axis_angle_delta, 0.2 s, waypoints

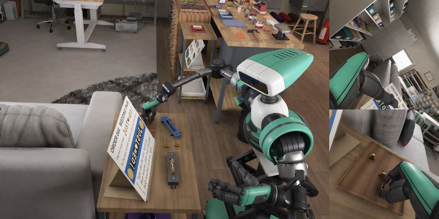R 590 -326 30, 1 18 -98, 100 -10 0, 3, tips 15 33 125, 16 59 127, 6 44 75, -10 40 66, -21 39 59. L 401 446 377, 65 -75 11, -76 -65 1, 96, tips 15 12 123, 21 -106 124, 4 -106 125, -13 -107 122, -28 -104 102. Base. Camera 678 1100 1029, -10 -84 -54, -99 9 6

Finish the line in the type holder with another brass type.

right position: 0.0 0.0 0.1; rotation: 0.09 -0.16 0.98 0.6; gripper: 0.0; thumb: 0.1 0.7 -0.2; index: 0.1 -0.7 -0.2; middle: 0.0 0.0 -0.2; ring: 0.0 0.0 -0.2; little: 0.0 0.0 -0.3
left position: 0.0 0.0 0.0; rotation: 0.39 0.33 0.86 0.2
base: 0.0 0.0 0.0
